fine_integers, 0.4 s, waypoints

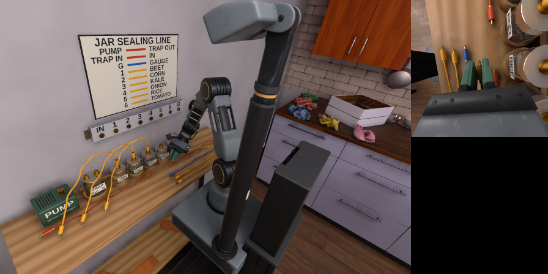R 425 -36 77, 2 60 -80, 100 4 5, 13. Base. Camera -214 551 757, 51 -68 -53, -76 -65 10
42467,-3576,7702,-18151,-19153,-6602,1333,0,0,0

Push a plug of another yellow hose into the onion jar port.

44058,-9164,10557,-20102,-22883,-2682,2,3,0,2
